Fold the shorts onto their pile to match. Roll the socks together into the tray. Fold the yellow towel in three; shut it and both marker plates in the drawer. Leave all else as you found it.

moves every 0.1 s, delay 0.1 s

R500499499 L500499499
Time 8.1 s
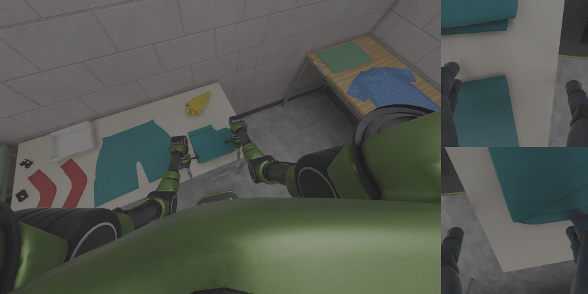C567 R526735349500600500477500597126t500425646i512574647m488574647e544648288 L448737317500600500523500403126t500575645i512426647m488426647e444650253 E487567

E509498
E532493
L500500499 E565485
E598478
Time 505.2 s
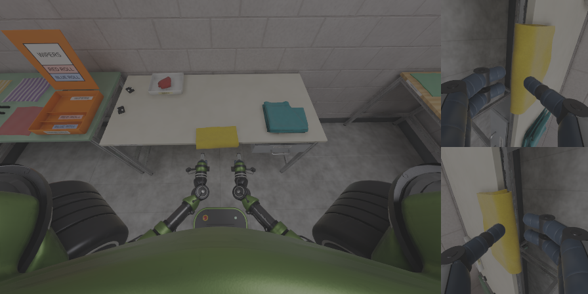C561 R526704339500564577501577436022t500480645i512519647m488519647e575649223 L475704339499564577499423564022t500520646i512481647m488481647e426650223 E500562

R500525500e500525500 L500525500e500525500
R500524499e500525500 L500524499e500525500
R500524499e500525500 L500524499e500525500
R500525499e500525500 L500525499e500525500
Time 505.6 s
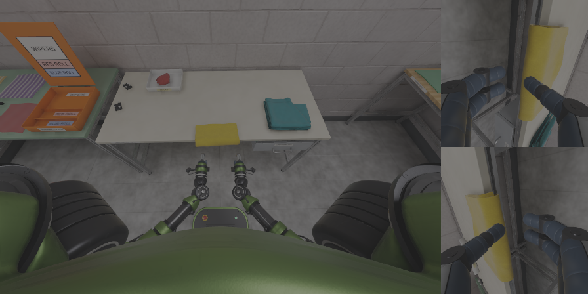C561 R526705339500564577501577436022t500480645i512519647m488519647e575649223 L475705339499564577499423564022t500520646i512481647m488481647e426650223 E500562

R500524500e500525500 L500524500e500525500
R500525500e500525500 L500525500e500525500
R500524500e500525500 L500524500e500525500
R500524499e500525500 L500524499e500525500
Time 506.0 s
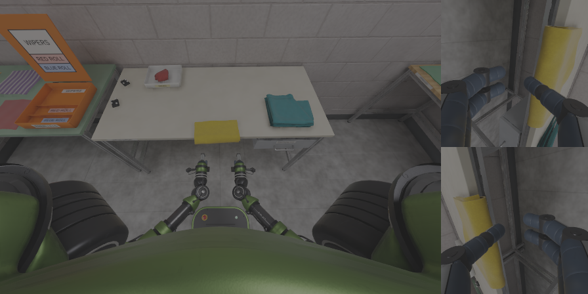C561 R526705339500564577501577436022t500480645i512519647m488519647e575648223 L475705339499564577499423564022t500520646i512481647m488481647e426648223 E500562

R500524499e500525500 L500524499e500525500
R500522499e501525499 L500522499e499525499
R500517500e501523498 L500517500e499524498
R500510500e501515498 L500510500e499515498
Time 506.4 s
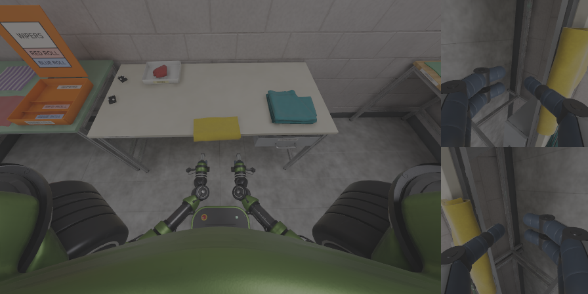C561 R526704339500564577501577436022t500480645i512519647m488519647e575649223 L475704339499564577499423564022t500520646i512481647m488481647e426649222 E500562

hold
hold
hold
R502500500500503504500t500494500i500506500m500506500
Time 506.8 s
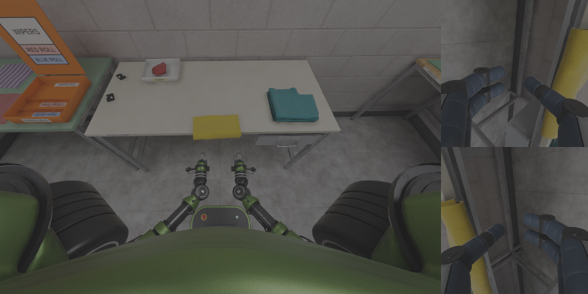C561 R526703339500564577501577436022t500480645i512519647m488519647e575648223 L475703339499564577499423564022t500520646i512481647m488481647e426648222 E500562

R503499501500507508500t500489500i500511500m500511500
R504498502500509510500
R505498503500510511500
R505498503499510511500
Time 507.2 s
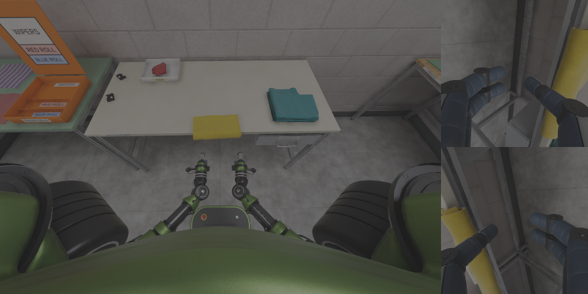C561 R527703340500564577484576436043t500469645i512530647m488530647e575648224 L475703339499564577499423564022t500520646i512481647m488481647e426648222 E500562

R506499502499510512500
R506499502499510512500
R507499502500511512500
R507498503500511512500
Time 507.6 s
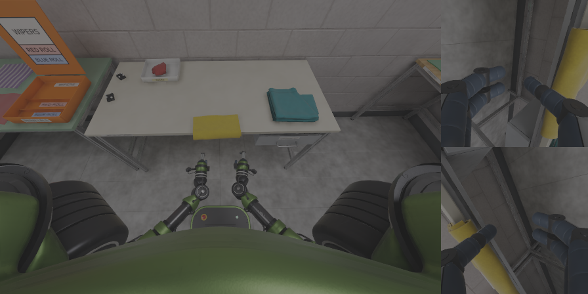C561 R529702341500565576468572438044t500469645i512530647m488530647e574649225 L475703339499564577499423564022t500520646i512481647m488481647e426648222 E500562

R507499503500511512500
R508499502499511512500
R508499502499511513500
R509499502500512513500
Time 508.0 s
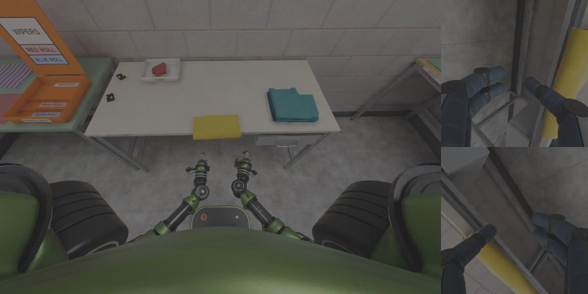C561 R532702342500566575449565444044t500469645i512530647m488530647e573649225 L475703339499564577499423564022t500520646i512481647m488481647e426648222 E500562

R509499503500512513500
R510499503500512514500
R510499503499512514500
R511499503499513515500
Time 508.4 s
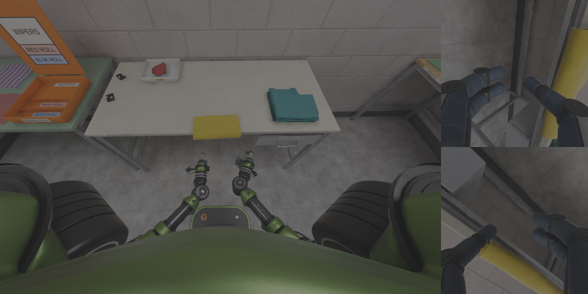C561 R535702343500566575431554452044t500469645i512530647m488530647e571650226 L475703339499564577499423564022t500520646i512481647m488481647e426648222 E500562

R512499503499513515500
R513499503500514515500
R513499503500514515500
R513500503500514515500
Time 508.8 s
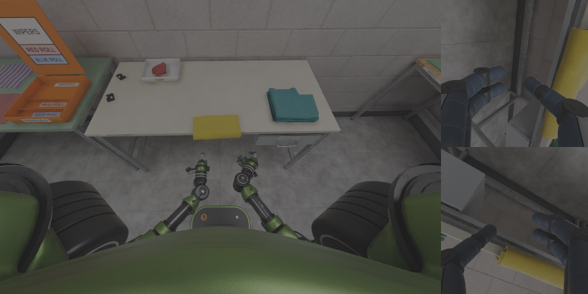C561 R540702344500566575415539465044t500469645i512530647m488530647e569650226 L475703339499564577499423564022t500520646i512481647m488481647e426648222 E500562

R513500503499514516500
R514500503500514516500
R515500503500514517500
R516500503500514517500
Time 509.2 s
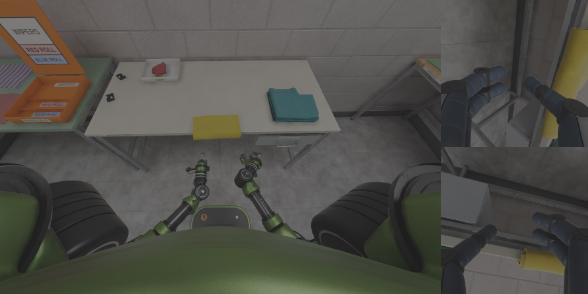C561 R545702346499567575404520481044t500469645i512530647m488530647e567650226 L475703339499564577499423564022t500520646i512481647m488481647e426648222 E500562

R516500503500515517500
R517501503500515516500
R516501503501514515500
R511501502500510511500
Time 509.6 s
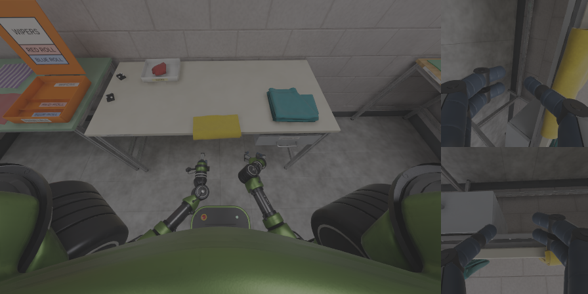C561 R551702347499566575400500498044t500469645i512530647m488530647e564650225 L475703339499564577499423564022t500520646i512481647m488481647e426648222 E500562

R506500500
hold
hold
hold
hold
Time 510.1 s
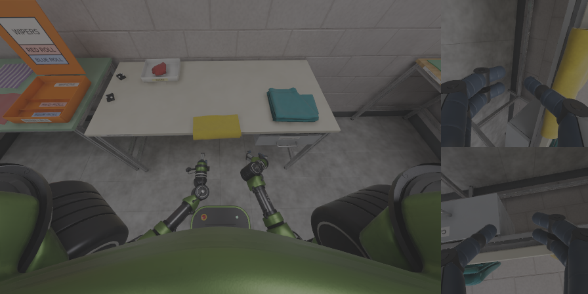C561 R552702347499566575400495503044t500469645i512530647m488530647e563651225 L475703339499564577499423564022t500520646i512481647m488481647e426648222 E500562

hold
hold
R500500499
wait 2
R506500500501505506500
R513501501501510511500
R519501502501514516500
R521502503500514516500
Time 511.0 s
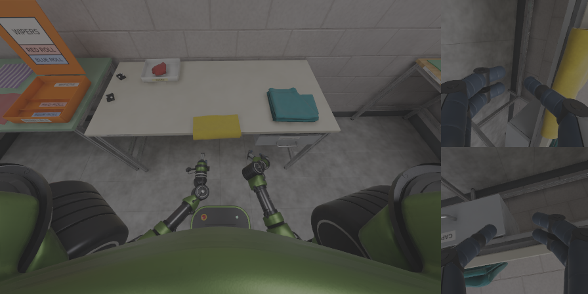C561 R556703347499566576402484512044t500469645i512530647m488530647e562651225 L475703339499564577499423564022t500520646i512481647m488481647e426648222 E500562

R521502503500515517500
R521502503500514516500
R522502503501514516500
R523502503501514516500
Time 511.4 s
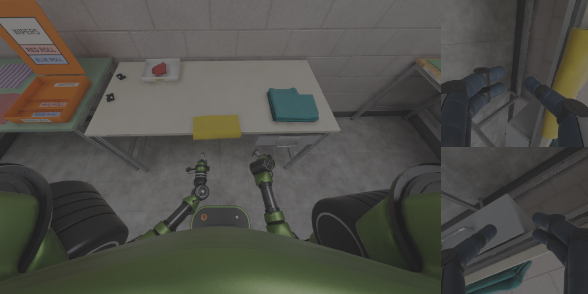C561 R564704349498565576411464529044t500469645i512530647m488530647e558651226 L475703339499564577499423564022t500520646i512481647m488481647e426648222 E500562

R523502503500514515500
R524503503500514515500
R524503504500513515500
R525503504500513515500
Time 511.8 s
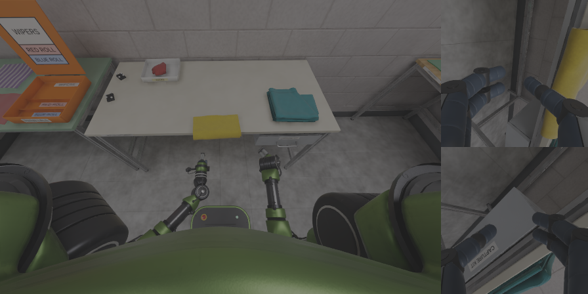C561 R572705350499565576426448543044t500469645i512530647m488530647e554652229 L475703339499564577499423564022t500520646i512481647m488481647e426648222 E500562

R525503504500512514500
R525504503500512514500
R526504504501512513500
R528504505501511513500
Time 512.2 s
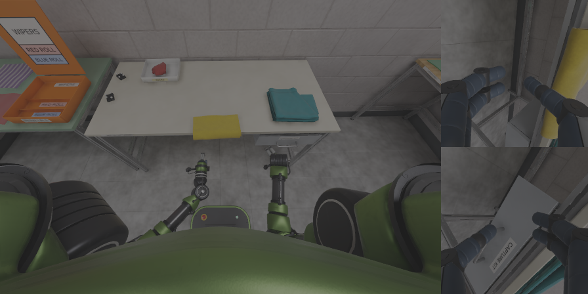C561 R581706352499564577444436552044t500469645i512530647m488530647e553653234 L475703339499564577499423564022t500520646i512481647m488481647e426648222 E500562

R530506505501511513500
R532507506500510513500
R533509506500510513500
R534509506501510513500
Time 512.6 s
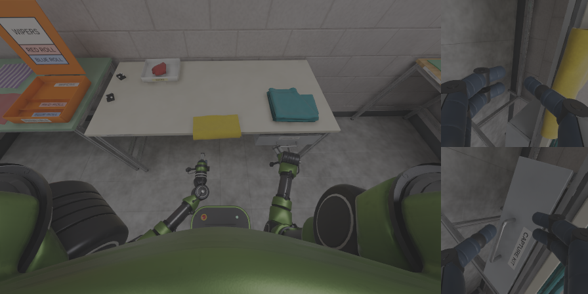C561 R592709354498563577462428558044t500469645i512530647m488530647e553653242 L475703339499564577499423564022t500520646i512481647m488481647e426648222 E500562

R536509506501510512500
R537509506501510512500
R537510507500509512500
R537511507500509512500
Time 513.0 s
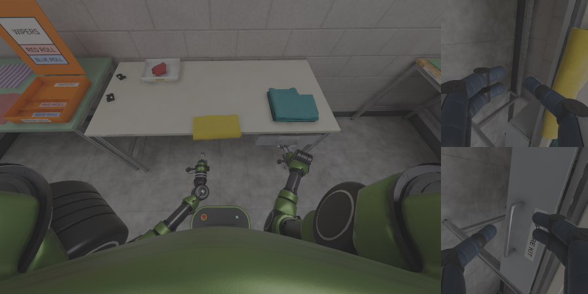C561 R605713357498562578481423561044t500469645i512530647m488530647e558653251 L475703339499564577499423564022t500520646i512481647m488481647e426648222 E500562

R537511507500509511500
R535510506500509510500
R525506503500506507500
hold
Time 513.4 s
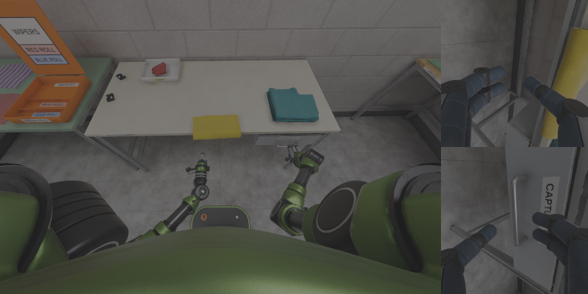C561 R617717359498562579497421562044t500469645i512530647m488530647e565652260 L475703339499564577499423564022t500520646i512481647m488481647e425648222 E500562

R503500499500501501500
hold
hold
R499499500
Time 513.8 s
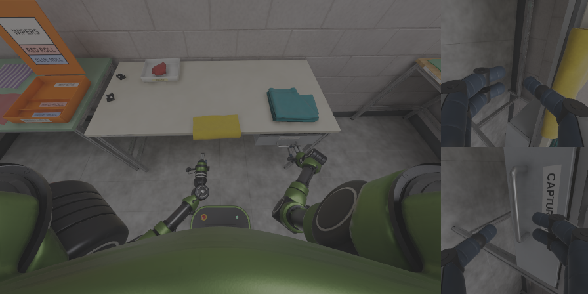C561 R618717359498562579498421562044t500469645i512530647m488530647e566652261 L475703339499564577499423564022t500520646i512481647m488481647e426648222 E500562

hold
hold
R499498500
hold
hold
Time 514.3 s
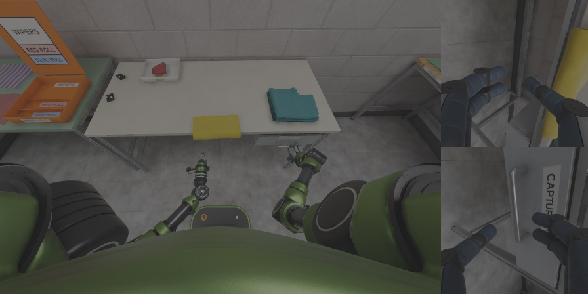C561 R618717360498562579498421562044t500469645i512530647m488530647e566652261 L475703339499564577499423564022t500520646i512481647m488481647e426648222 E500562

R499499499
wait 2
R500502503t500505500i500495500m500495500
R500505507
R500507511i500495500m500495500
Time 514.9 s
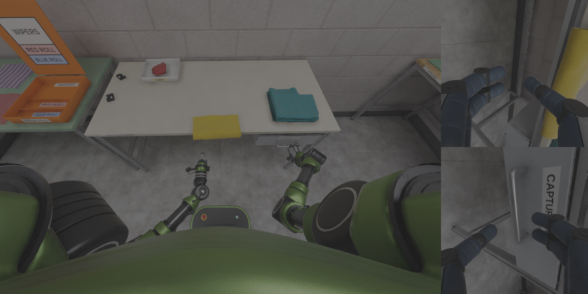C561 R618718361498562579498421562038t500472645i512527647m488527647e567652262 L475703339499564577499423564022t500520646i512481647m488481647e426648222 E500562

R499508513t500501500i500499500m500499500
R499509514t500508498i500493498m500493498
R500510515t500503500i500498500m500498500
R500511515t500507498i500494498m500494498
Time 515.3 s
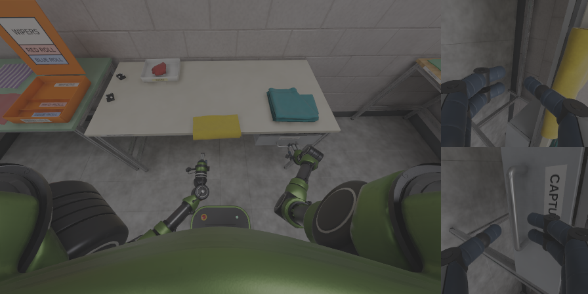C561 R618721366498562579498421562027t500478644i512522646m488522646e569651266 L475703339499564577499423564022t500520646i512481647m488481647e426648222 E500562

R500511516t500498501i500501501m500501501
R499511514
R499509514
R499508512
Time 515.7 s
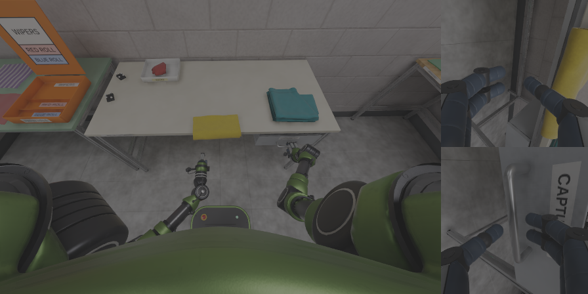C561 R618725372498562579498421562029t500476645i512522647m488522647e572649271 L475703339499564577499423564022t500520646i512481647m488481647e425648222 E500562

R499507510
R499505506
hold
hold
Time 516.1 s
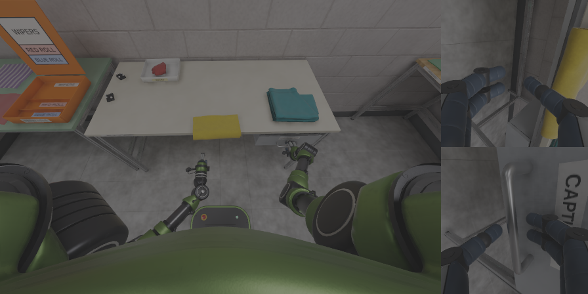C561 R618728374498562579498421562029t500476645i512523647m488523647e574647275 L475703339499564577499423564022t500520646i512481647m488481647e425648222 E500562

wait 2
R500499500
Rt500504500i500495500m500495500
hold
Rt500504500i500495500m500494500
Rt500504500i500495500m500494500
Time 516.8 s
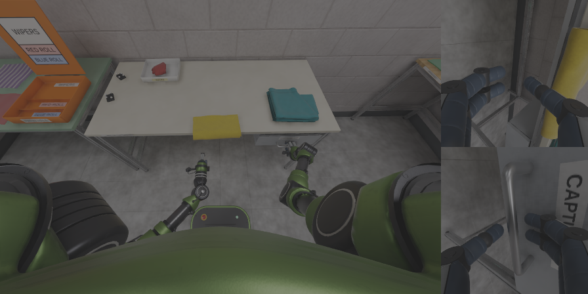C561 R618728375498562579498421562022t500479645i512519647m488519647e574647275 L475703339499564577499423564022t500520646i512481647m488481647e425648222 E500562

Rt500504500i500495500m500494500
Rt500504500i500495500m500494500
Rt500504500i500494500m500494500
Rt500504500i500494500m500494500
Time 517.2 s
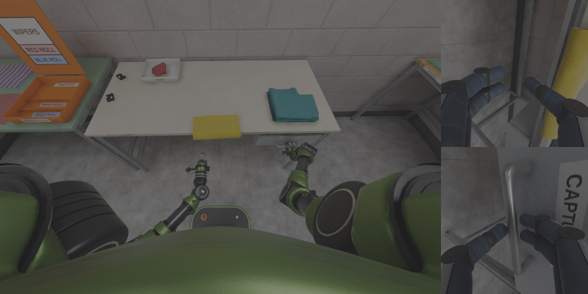C561 R618728375498562579498421562012t500484645i512513647m488512647e574647275 L475703339499564577499423564022t500520646i512481647m488481647e425648222 E500562

Rt500504501i500494500m500494500
Rt500504500i500494499m500495499
Rt500505500i500495500m500498500
Rt500506497i500496498m500494497
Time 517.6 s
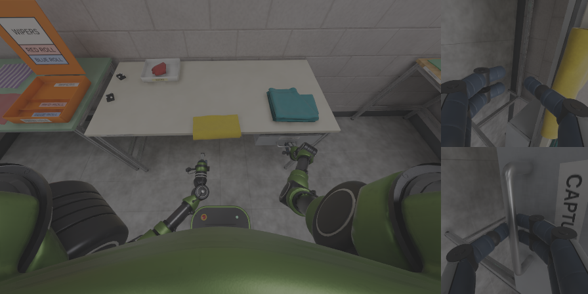C561 R618728375498562579498421562002t500488646i512507647m488507647e574647275 L475703339499564577499423564022t500520646i512481647m488481647e425648222 E500562

Rt500517491i500487493m500485493
Rt500527483i500478487m500476487
Rt500529481i500477486m500475485
Rt500526483i500481489m500480488
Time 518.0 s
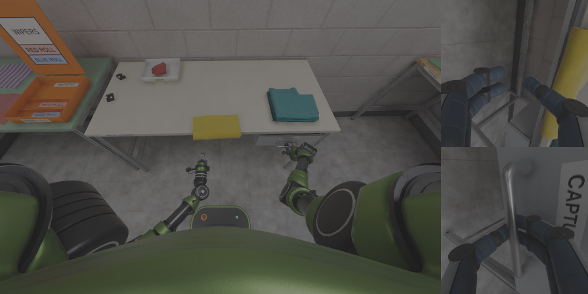C561 R617729374498562578498422562000t500494643i512500643m488499644e574647275 L474703338499564577499423564022t500520646i512481647m488481647e425648221 E500562

hold
Rt500524485
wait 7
R500494497
R500494495
R500494493
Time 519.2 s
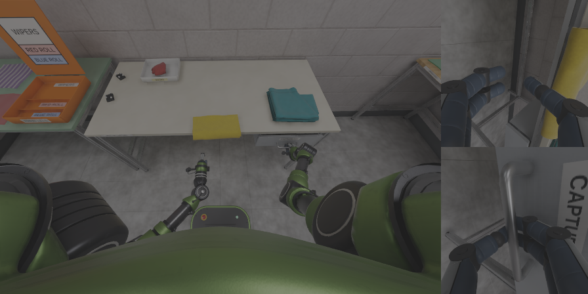C561 R617729374498562579498421562000t500494642i512499643m488499644e573647274 L474703338499564577499423564022t500520646i512481647m488481647e425648221 E500562

R500494492
R501494492
R501494492
R500494491
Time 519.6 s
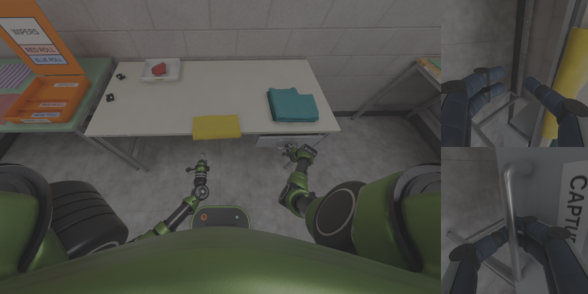C561 R617729372498562579499421562000t500494642i512499643m488499644e573648272 L474703338499564577499423564022t500520646i512481647m488481647e425648221 E500562

R500494491
R500494491
hold
hold
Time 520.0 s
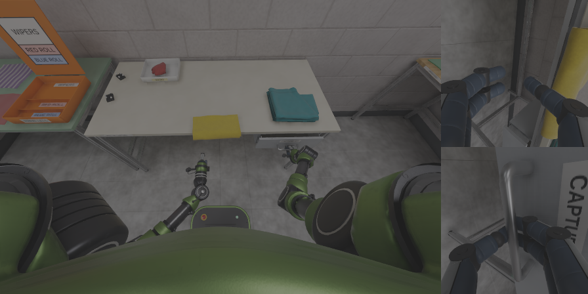C561 R617729369498562579499421562000t500494642i512499643m488499644e571649270 L474703338499564577499423564022t500520646i512481647m488481647e425648221 E500562

R500494498
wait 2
R500494492
R500494486
R501494481
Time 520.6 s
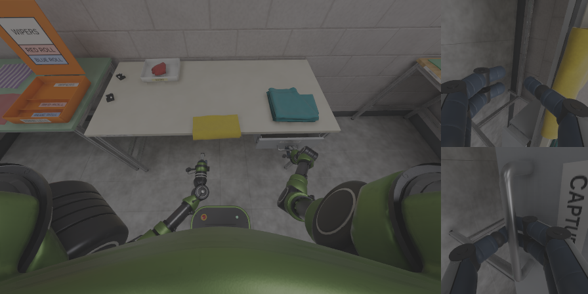C561 R617729368498562579498421562000t500494642i512499643m488499644e571649268 L474703338499564577499423564022t500520646i512481647m488481647e425648221 E500562

R500494480
R500495479
R500495478
R500495476
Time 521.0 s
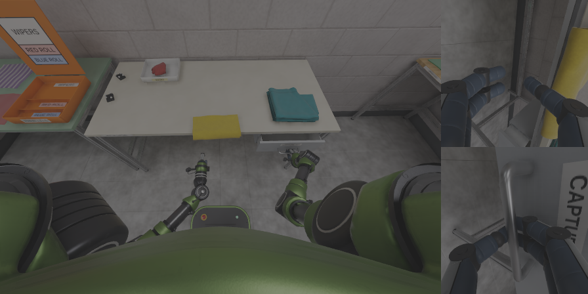C561 R617729361498562579498421562000t500494642i512499643m488499644e568651263 L474703338499564577499423564022t500520646i512481647m488481647e425648221 E500562

R500495475
R500495474
R500495473
R500495473
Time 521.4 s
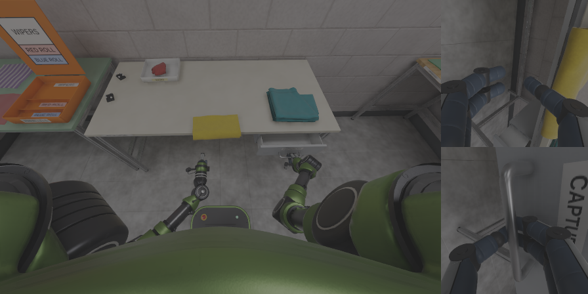C561 R618729353498562579498421562000t500494642i512499643m488499644e565652258 L474703338499564577499423564022t500520646i512481647m488481647e425648221 E500562

R500495472
R500495472
R500495472
R500495473
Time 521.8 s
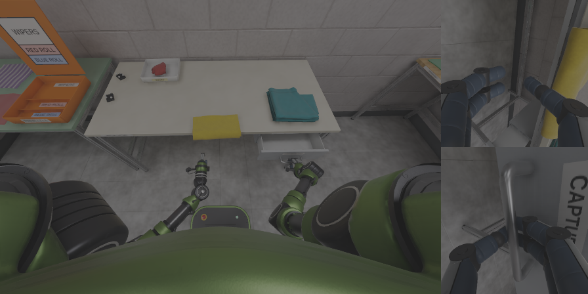C561 R618729344498562579498421562000t500494642i512499643m488499644e560653252 L474703338499564577499423564022t500520646i512481647m488481647e425648222 E500562

R500495474
R500495475
R500495476
R500495477
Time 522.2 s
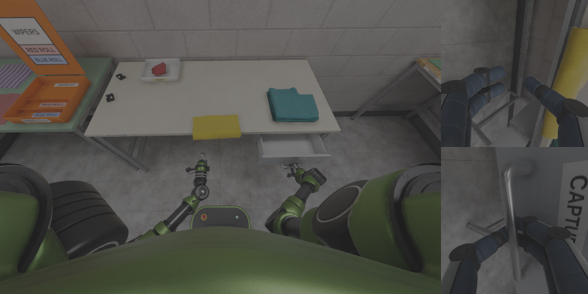C561 R618729336498562579499421562000t500494642i512499643m488499644e557653248 L474703339499564577499423564022t500520646i512481647m488481647e425648222 E500562

R500495478
R499495480
R499495481
R499495487
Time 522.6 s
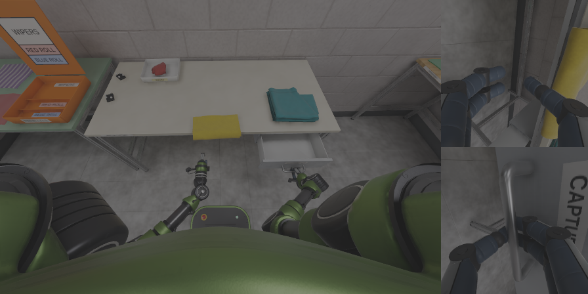C561 R618729329498562579498421562000t500494642i512499643m488498644e554653246 L474703339499564577499423564022t500520646i512481647m488481647e425648222 E500562

R499495492
hold
hold
hold
R499495495
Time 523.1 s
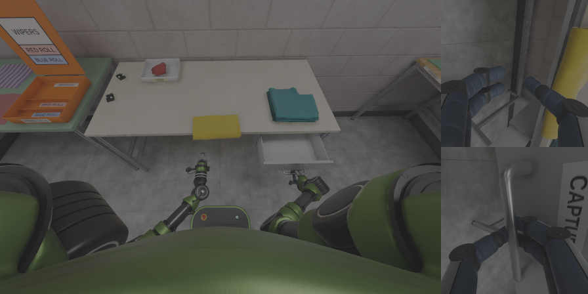C561 R618729327498562579498421562000t500494642i512499643m488498644e553653245 L474703339499564577499423564022t500520646i512481647m488481647e425648222 E500562

R499495493
R499495491
R499495491
R499495491
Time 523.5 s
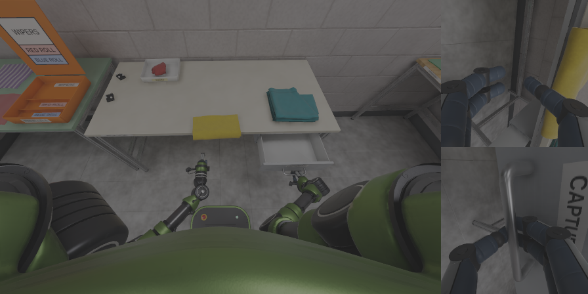C561 R618729325498562579498421562000t500494642i512499643m488498644e552653245 L474703339499564577499423564022t500520646i512481647m488481647e425648222 E500562

R499495491
R499495491
R499495491
R499495491
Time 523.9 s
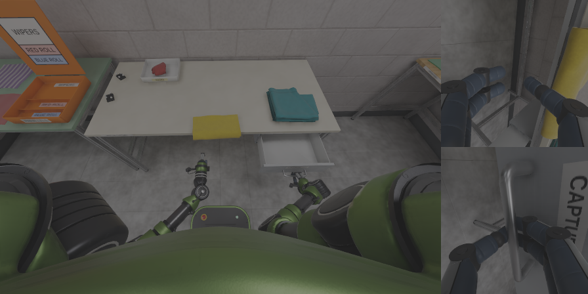C561 R618729322498562579498421562000t500494642i512499643m488498644e551653244 L474703339499564577499423564022t500520646i512481647m488481647e425648222 E500562

R499495490
R499495490
R499495491
R499495491
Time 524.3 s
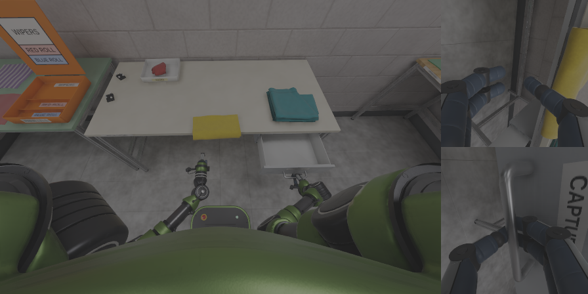C561 R618729320498562579498421562000t500494642i512499643m488498644e550653244 L474703339499564577499423564022t500520646i512481647m488481647e425648222 E500562

R499495491
R499495491
R499495491
R499495491
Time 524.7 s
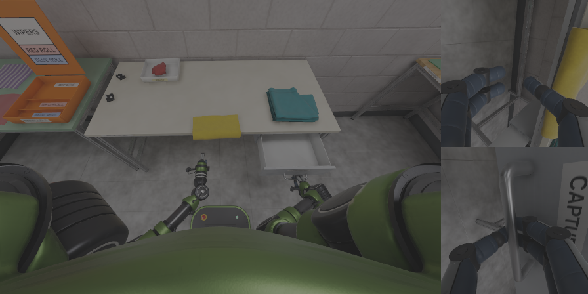C561 R619729317498562579498421562000t500494642i512499643m488498644e548653243 L474703339499564577499423564022t500520646i512481647m488481647e425648222 E500562

R499495490
R499496490
R499496490
R499495491
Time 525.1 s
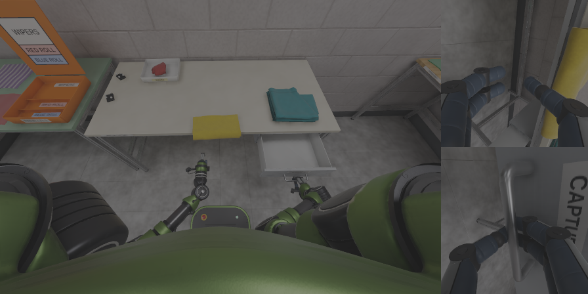C561 R619729315498562579498421562000t500494642i512499643m488498644e547653243 L474703339499564577499423564022t500520646i512481647m488481647e425648222 E500562

R499495491
R499496491
R499496491
R499495490
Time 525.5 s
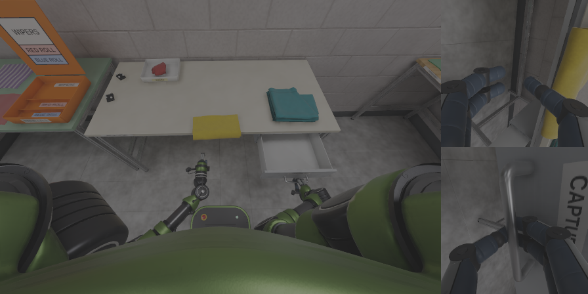C561 R619729312498562579498421562000t500494642i512499643m488498644e546653243 L474703339499564577499423564022t500520646i512481647m488481647e425648222 E500562

R499495490
R499496490
R499496491
R499495491
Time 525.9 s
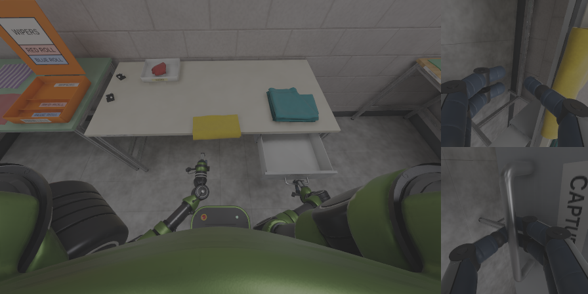C561 R619729310498562579498421562000t500494642i512499643m488498643e545653243 L474703339499564577499423564022t500520646i512481647m488481647e425648222 E500562

R499495490
R499496490
R499496490
R499496491
